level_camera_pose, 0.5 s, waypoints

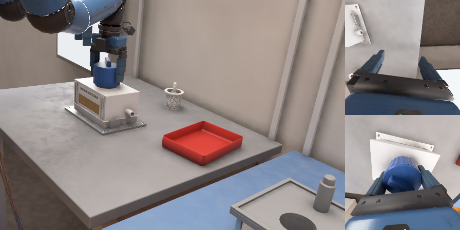R -163 320 1127, 0 100 0, 90 0 -44, 82. L -297 272 1389, 0 100 0, -48 0 88, 94. Base. Camera 461, 4 35 93, 99 -12 0
R459580532500600500590500456082 L426568597500600500452500588094 B500500500

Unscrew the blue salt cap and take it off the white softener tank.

R459580532501600501589500455094
